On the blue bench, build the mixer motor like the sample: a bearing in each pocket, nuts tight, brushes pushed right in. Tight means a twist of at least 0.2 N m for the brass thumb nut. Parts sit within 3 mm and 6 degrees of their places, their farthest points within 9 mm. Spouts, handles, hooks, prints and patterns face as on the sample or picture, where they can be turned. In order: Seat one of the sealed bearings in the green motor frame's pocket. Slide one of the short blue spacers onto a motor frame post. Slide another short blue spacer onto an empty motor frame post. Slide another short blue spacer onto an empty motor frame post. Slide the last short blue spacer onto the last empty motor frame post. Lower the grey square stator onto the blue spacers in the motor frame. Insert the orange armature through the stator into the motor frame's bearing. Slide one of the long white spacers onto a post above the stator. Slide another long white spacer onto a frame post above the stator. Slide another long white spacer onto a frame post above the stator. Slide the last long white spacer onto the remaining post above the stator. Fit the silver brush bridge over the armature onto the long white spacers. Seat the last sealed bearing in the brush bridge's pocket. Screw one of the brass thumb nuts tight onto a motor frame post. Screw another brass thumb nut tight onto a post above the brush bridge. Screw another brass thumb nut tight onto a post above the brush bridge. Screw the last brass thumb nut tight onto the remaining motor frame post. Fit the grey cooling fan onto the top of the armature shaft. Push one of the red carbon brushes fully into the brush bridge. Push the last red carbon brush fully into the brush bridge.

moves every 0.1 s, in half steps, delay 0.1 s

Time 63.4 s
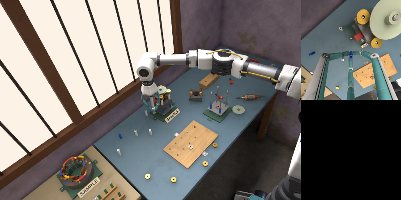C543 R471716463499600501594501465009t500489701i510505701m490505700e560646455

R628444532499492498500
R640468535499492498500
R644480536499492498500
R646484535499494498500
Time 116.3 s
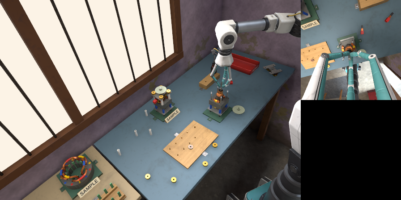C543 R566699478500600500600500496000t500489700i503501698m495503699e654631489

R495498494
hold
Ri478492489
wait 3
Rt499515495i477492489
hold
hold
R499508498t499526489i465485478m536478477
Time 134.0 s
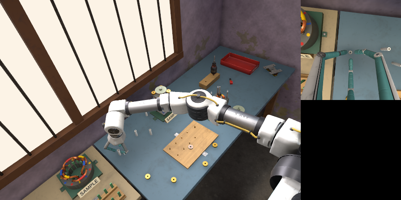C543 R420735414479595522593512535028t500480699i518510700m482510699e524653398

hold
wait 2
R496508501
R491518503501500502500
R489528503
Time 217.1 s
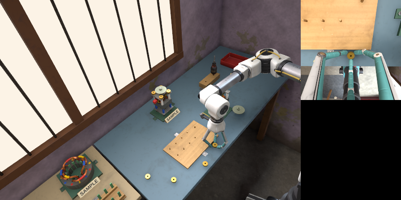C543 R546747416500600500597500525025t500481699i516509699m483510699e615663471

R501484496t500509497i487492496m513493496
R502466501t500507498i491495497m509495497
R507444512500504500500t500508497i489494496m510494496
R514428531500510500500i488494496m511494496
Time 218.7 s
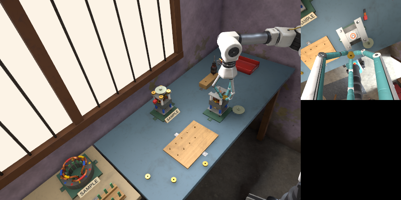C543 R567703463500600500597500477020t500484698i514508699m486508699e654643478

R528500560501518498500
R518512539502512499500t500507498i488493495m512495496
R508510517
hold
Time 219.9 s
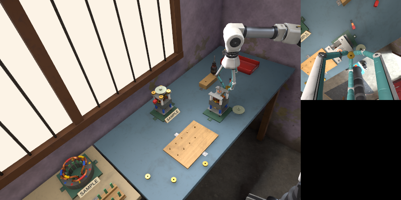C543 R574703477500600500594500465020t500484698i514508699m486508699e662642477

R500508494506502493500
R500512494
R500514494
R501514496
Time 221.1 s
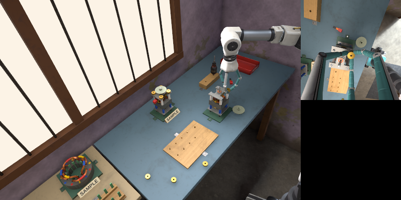C543 R574707476504600500540498408020t500484698i515507699m487510699e659644478

R501500498500608500500
R501498498500576500500m514490494
R501498498500540500500i480492492
Rm515491494
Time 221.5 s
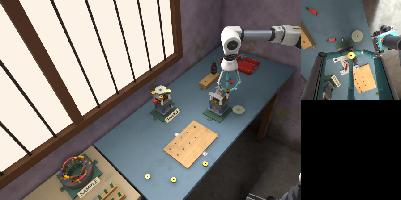C543 R574707476503600497483498401019t500484698i514508699m486508698e660644478

R499498498
Ri481491493
R499498498500494500500t500508498i486494495m512493496
R501498498502468501500t500503500i495498499m504498499
R498498499501436502500t500499500i501500500m499500500
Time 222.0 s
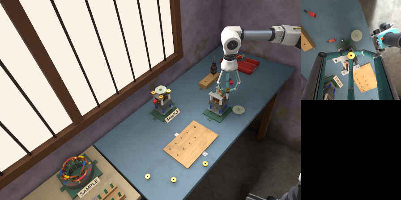C543 R574707476503600497481498402019t500484698i514508699m486508699e660644478

R489498516502402507500t500498500i501500500m499501500e506502500
R481500530502388507500
R484498512502414507500t500499500i499497499
R491498481i496494498
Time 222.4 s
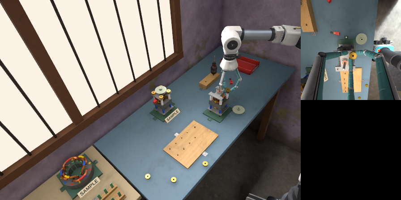C543 R573707479501600499529499404027t500482699i519515700m484509699e660644478

R496498449i497497499
R501496442i495499499
R511496462500500500500i492502499
R528496491i488501498
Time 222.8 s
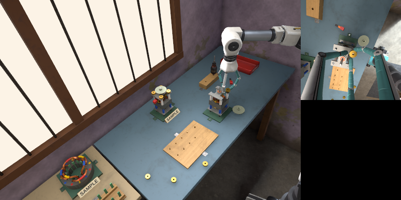C543 R572707475500600500548500412028t500482699i526504700m485509699e660644478

R544498515i488501498
R551498525t500503499i493502498
R526500524t500507498i498502499
R489498522t500508498i504500501
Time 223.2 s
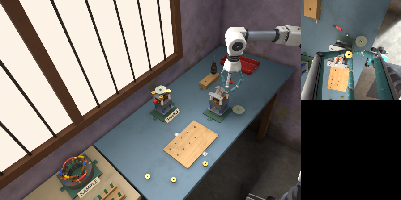C543 R577707475499600500548501412024t500477700i511509698m485509699e666645477

R459498525t500502499e461492505
R451498525t500499500i504500501
R463498504m500492499
R483498474m504488498
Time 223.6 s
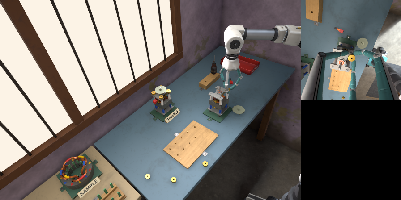C543 R574707479500600499548499412028t500483698i514509699m482520700e662644477

R496498449m502494499
R501496442m499498500
R511496464i494504499
R528496491i489502498
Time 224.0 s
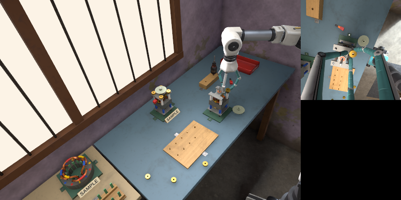C543 R572707475500600500548500412027t500483698i525506700m485508698e660643478

R545498516i493501499m500501500
R551498524t500502500i498501500
R526500524t500507499
R489498522t500508499
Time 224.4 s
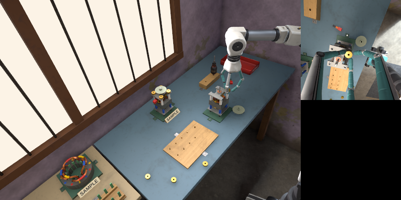C543 R577707475499600500548501412026t500477699i514510698m485509698e666644477

R457498527t500503499i501500500
R451498525t500499500
R463498504m501492499
R485498475m505488498
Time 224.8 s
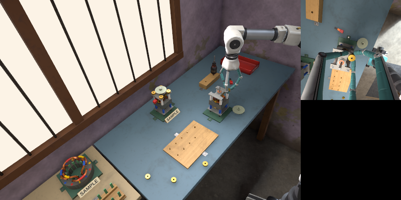C543 R574707479500600499548500412028t500484698i515509698m482520700e662644478

R497498447m502495499
R501496442i497502500m499498500
R511498462i494504500
R527496493i489502499m499501500
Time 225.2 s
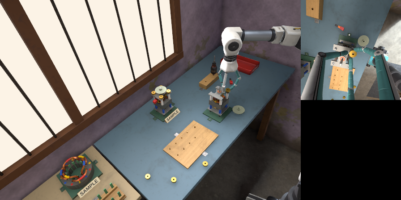C543 R572707475500600500548500412027t500483698i525506700m485508698e660644478

R545498516i494500499
R551498524i498501500
R526500524t500506498i500501500e522496496
R489498522t500508498i501500500
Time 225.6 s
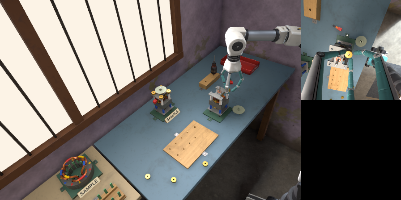C543 R577707475499600500548500412026t500477700i514509699m484509698e666645477

R459498527t500503499
R451498525t500500501
R463498504m501492500
R483498474m505488498
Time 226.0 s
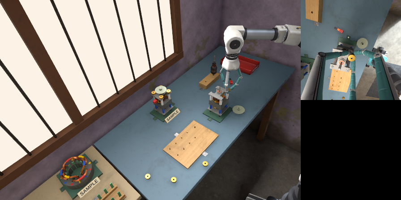C543 R574707479500600499548499412028t500484698i515509699m481520700e662644477

R496496449m503495499
R501496442m499498500
R511496462i494504500m499501501
R526496491i489502498
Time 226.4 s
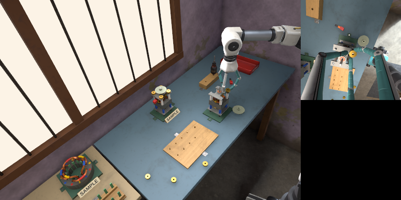C543 R572707475500600500548500412027t500483699i525506700m485508698e660644478

R544496515t500500499i493501499m500501500
R551498524i498501500
R528498525t500507498i501500501
R489498524t500508498i502499500
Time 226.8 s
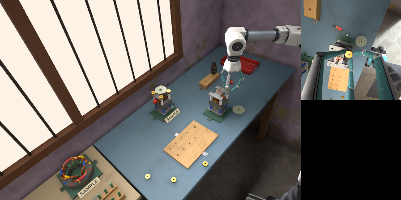C543 R577707475499600500548500412026t500477700i513510699m485509699e666644477

R459498527t500503499i501500500
R451500525t500499500
R466498502m501492499
R485498475m505488498
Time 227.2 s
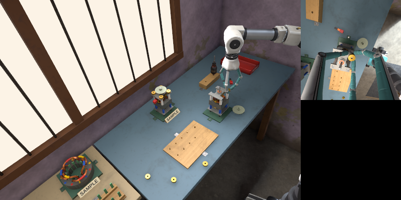C543 R574707479500600499548499412028t500484698i515509699m482520700e662644478

R496498449m502494499
R501496442m499498500
R511498462i494504499
R526498491i489502498e530498496
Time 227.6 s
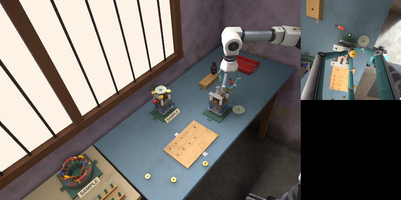C543 R572707475500600500548500412027t500483698i525506700m485507698e660644478

R544498515i494501498
R551498525i499501500
R526498524t500507499
R489498522t500508499
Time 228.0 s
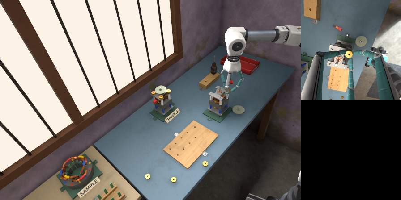C543 R577707475500600500548501412026t500477699i514510698m485509698e666644477

R459498525t500499500i498498500m503498500
R451498525t500496501i503501501m498497500
R463498504m497494500
R482498476m499487499
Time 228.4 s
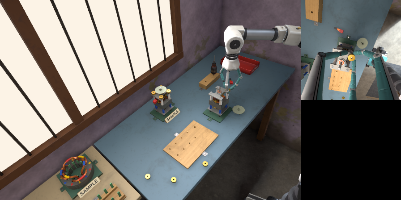C543 R574707479500600499548499412029t500481699i514509699m483521700e662644478

R496498449m500495500
R501496442i498502500m500498500
R513496464i495504500
R527496493i491503499m501502500
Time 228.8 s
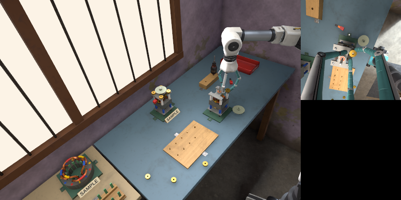C543 R572707474500600500548500412032t500480699i525508701m482509699e660644478

R545496517m500501500
R554498522i499501500
R544498515
R524498505t500505499i501499500
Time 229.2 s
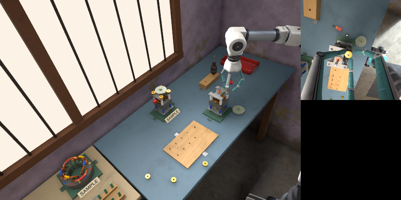C543 R577707475499600500548500412031t500476700i517511700m482510699e666645477

Rt500501500
hold
hold
hold
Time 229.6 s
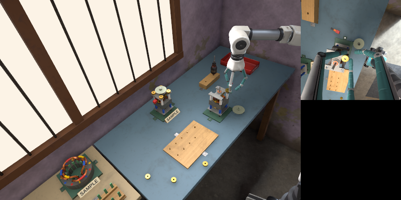C543 R580707476500600500548500412028t500480699i518510700m482510699e669645477

hold
R482498505
R464498515e467496505
R449498525e457490506
R451498525e459492505
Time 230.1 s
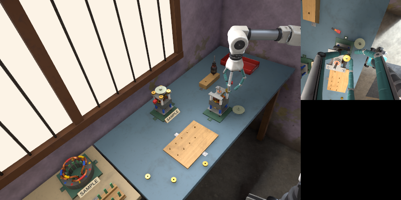C543 R578707477500600500548500412028t500480699i518510700m483513700e666645477

R466496502m500493500
R485498473m503491499
R497498447m501498500
R501496442i498503500
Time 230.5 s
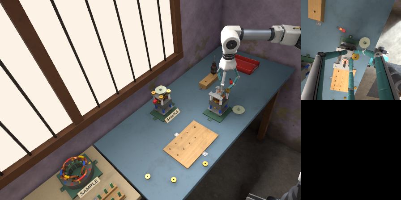C543 R571707479500600500548500412028t500480699i520508700m483511700e660643478

R513496464i495504499m500501500
R527496493i491503498
R545498517i497501499
R551498525i499501500
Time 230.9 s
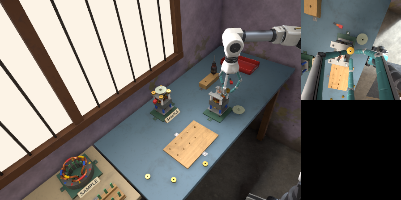C543 R573707473500600500548500412029t500479700i518510699m483510700e661644478

R526500524
R489498524t500505499
R457498527t500501500
R449498525
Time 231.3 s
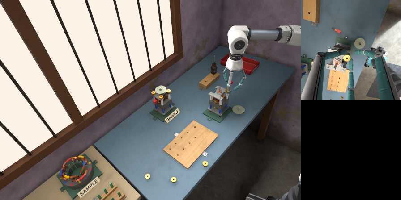C543 R578707477499600500548500412029t500480700i517511699m483513700e666644477

R464498502m500493499
R485498473m503490498
R497496447m501497499
R501496442i498502500
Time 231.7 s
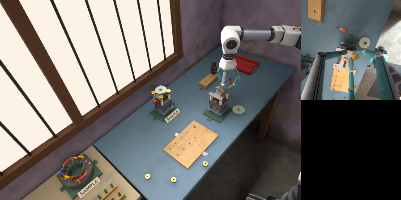C543 R571707479500600500548500412028t500480700i519508699m483511699e660644478

R511496464i494504500m499500501
R527498493i491502499
R547498518i497500500
R551498525i500500499
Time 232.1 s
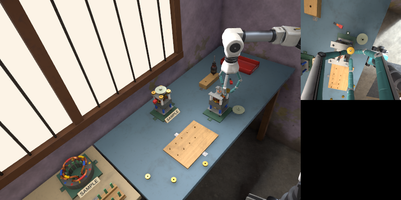C543 R573707473499600500548500412029t500479700i517510700m482510700e661644478

R526498524i501499500
R487498523t500505498e485494502
R457498525t500501500
R449498525m500497499
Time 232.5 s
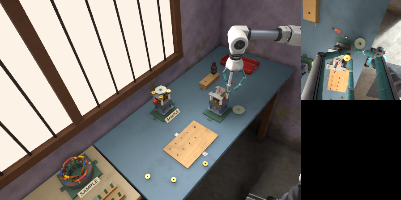C543 R578707477499600500548500412029t500480699i518510699m482513700e666645477

R464498502t500499500m500493499
R483498474m503490498
R497498447m501496499
R499496441500494500500i498502500m499498500
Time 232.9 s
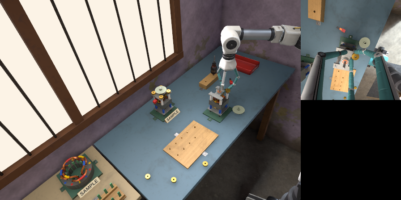C543 R571707479500600500548500412029t500480699i519508700m483511699e660644478

R501496463500468500500i495504499m499500500
R505496489500436500500i489507499
R514496517500402500500i493502499
R517498526500388500500
